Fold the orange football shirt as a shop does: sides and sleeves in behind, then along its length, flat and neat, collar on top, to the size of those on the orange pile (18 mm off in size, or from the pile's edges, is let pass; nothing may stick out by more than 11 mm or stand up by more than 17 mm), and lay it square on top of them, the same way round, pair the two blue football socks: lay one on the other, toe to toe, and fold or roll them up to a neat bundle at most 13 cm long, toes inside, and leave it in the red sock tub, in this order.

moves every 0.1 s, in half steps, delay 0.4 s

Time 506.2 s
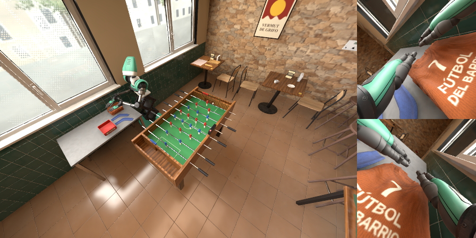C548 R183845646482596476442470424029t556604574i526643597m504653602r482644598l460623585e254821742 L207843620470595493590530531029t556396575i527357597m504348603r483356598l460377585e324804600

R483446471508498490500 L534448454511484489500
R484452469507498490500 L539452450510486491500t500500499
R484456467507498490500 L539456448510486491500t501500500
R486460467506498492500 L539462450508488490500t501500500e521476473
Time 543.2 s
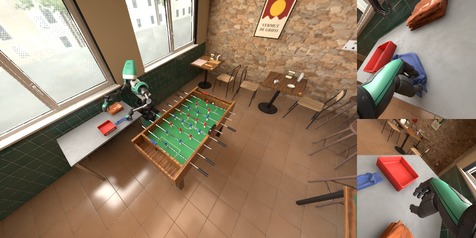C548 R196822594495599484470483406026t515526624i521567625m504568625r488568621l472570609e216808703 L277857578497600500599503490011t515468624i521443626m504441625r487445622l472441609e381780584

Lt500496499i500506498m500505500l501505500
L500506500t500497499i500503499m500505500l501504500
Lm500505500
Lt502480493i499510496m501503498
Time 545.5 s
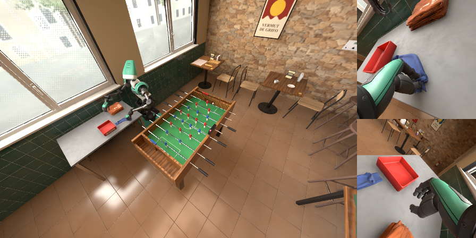C548 R196822594495599484470483406026t515526624i521567625m504568625r488568621l472570609e216808703 L276857578498600500599502490000t516462625i522448626m505450624r487453621l473451609e380781584

L490474501500500492500
L484470501499500488500
L480470503499500486500
L476472503499500486500
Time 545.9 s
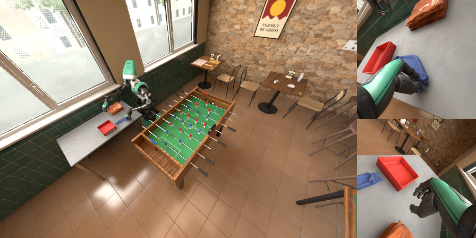C548 R196822594495599484470483406026t515526624i521567625m504568625r488568621l472570609e216808703 L276853578502600500599498490000t516462625i522448626m505450624r487453621l473451609e379781583

L474478503499500486500
L472486503499500484500
L472496503497500484500
L474500503497500484500
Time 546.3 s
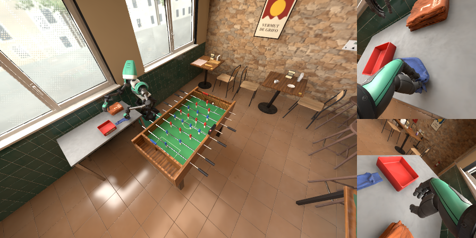C548 R196822594495599484470483406026t515526624i521567625m504568625r488568621l472570609e216808703 L272847579512599500599488490000t516462625i522448626m505450624r487453621l473451609e373785581

L474500503499500484500
L476502503499502486500
L478502503499502488500
L482502503499500490500
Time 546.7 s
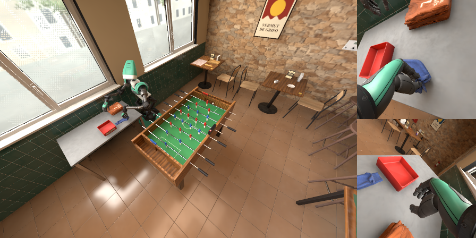C548 R196822594495599484470483406026t515526624i521567625m504568625r488568621l472570609e216808703 L266845579523597498597477490000t516462625i522448626m505450624r487453621l473451609e363791580

L486502503498500492500
L492500502
hold
hold
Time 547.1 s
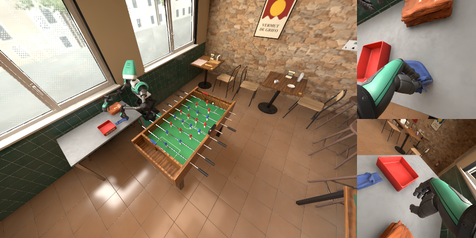C548 R196822594495599484470483406026t515526624i521567625m504568625r488568621l472570609e216808703 L262846580532595498594468490000t516462624i522447626m505450624r487453621l473451609e355793579

hold
hold
L492502500
L484506499498500498500
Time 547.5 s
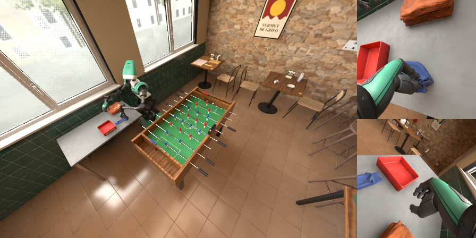C548 R196822594495599484470483406026t515526624i521567625m504568625r488568621l472570609e216808703 L261846580534594497593466490000t516461624i522447626m505450625r487453621l473451609e351794579

L478510501
L476512503498498496500
L478516503
L480518501
L484520501500500502500
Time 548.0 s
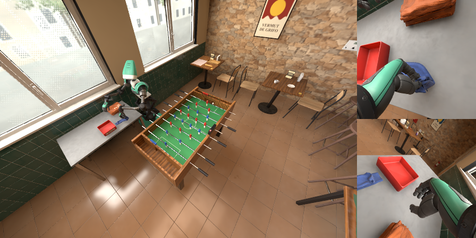C548 R196822594495599484470483406026t515526624i521567625m504568625r488568621l472570609e216808703 L259847580535594497593465490000t516462624i522447626m505450625r487453621l473451609e349795579

R502498500 L488522501500500504500
L492520502500500504500
L494516502500500504500
L496510502
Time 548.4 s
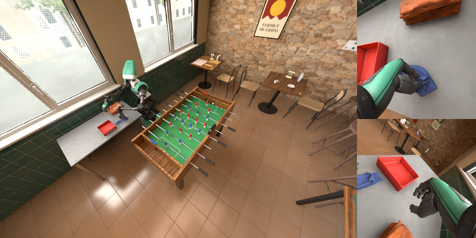C548 R196822594495599484470483406026t515526624i521567625m504568625r488568621l472570609e216808703 L254851580536593497593463491000t516462624i522447626m505450625r487453621l473451609e343798580

hold
hold
hold
hold
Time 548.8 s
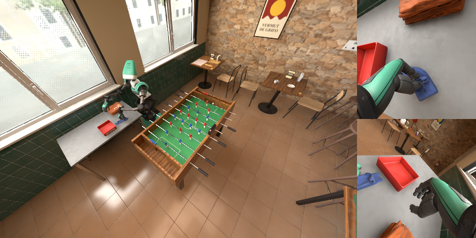C548 R196822594495599484470483406026t515526624i521567625m504568625r488568621l472570609e216808703 L252855580534594497594466491000t516462624i522447626m505450625r487453621l473451609e343799581

L502500500
L502502500
L502502500
L502502500
L502502500
L500504500
hold
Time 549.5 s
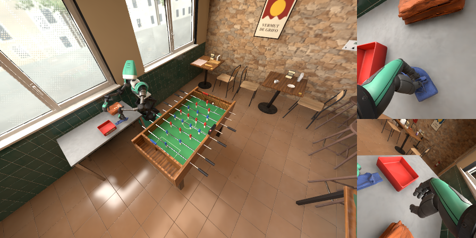C548 R196822594495599484470483406026t515526624i521567625m504568625r488568621l472570609e216808703 L252855580534594496594466491000t516461624i522447626m505450625r487453621l473451609e343799581

hold
L502500500
L502502502
L504502504
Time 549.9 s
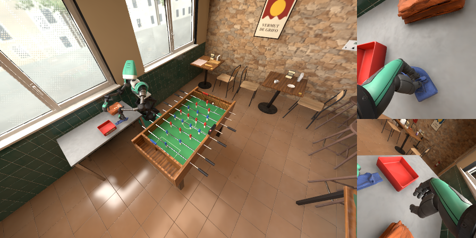C548 R196822594495599484470483406026t515526624i521567625m504568625r488568621l472570609e216808703 L252856580534594496594466491000t516461624i522447626m505450625r487453621l473451609e343799581

L508500508
L509500510
L511502511
L511500513
L511500513
L509500510
